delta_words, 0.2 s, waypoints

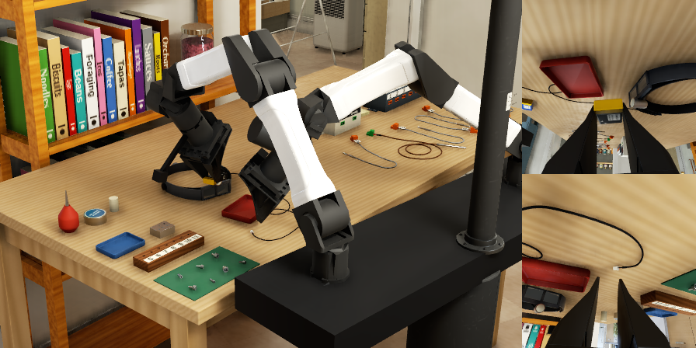R 7 790 1614, -55 81 21, -33 2 -94, 22. L -108 745 1709, 40 81 44, -81 9 58, 29. Camera 830, 0 40 92, 100 0 0

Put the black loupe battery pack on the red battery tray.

R right 34 up 41 near 9 ccw 1 tipleft 1 L right 13 down 16 near 8 cw 1 close 5
